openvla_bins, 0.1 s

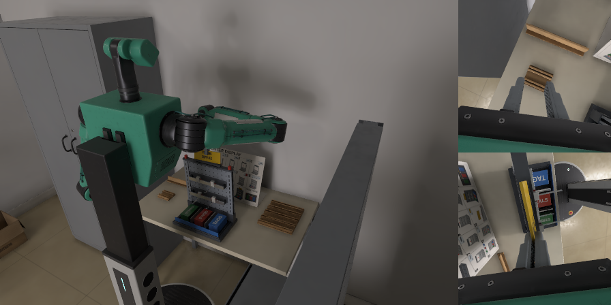R -113 0 1555, -2 95 32, -49 27 -83, 3. L -410 85 1806, 3 57 82, 96 20 -18, 32. Base. Camera 1149, -4 -88 -48

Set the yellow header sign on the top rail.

127 128 128 131 128 127 0 128 128 128 128 128 128 74 128 128 128
